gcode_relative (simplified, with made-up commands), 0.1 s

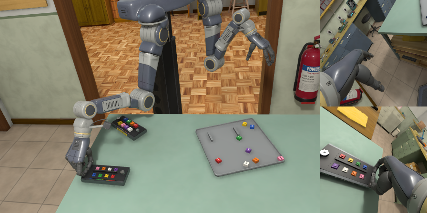R 165 -738 23, 0 0 -100, 40 -92 0, 3, tips 18 34 106, 20 59 108, 7 43 66, -10 41 58, -21 40 53. L 371 200 138, 0 0 -100, -100 0 0, 96, tips 15 12 123, 21 -106 124, 4 -106 125, -13 -107 122, -28 -104 102. Base. Camera 940 -1014 775, -62 56 -55, 72 68 -12

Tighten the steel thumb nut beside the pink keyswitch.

T1 G91 G1 X-0.1 Y0.4 Z0.1 A-0.1 B0.0 C-8.0 S0.0
T1 M100 (thumb) 0.0 2.0 -1.0
T1 M100 (index) 0.1 -1.5 -1.4
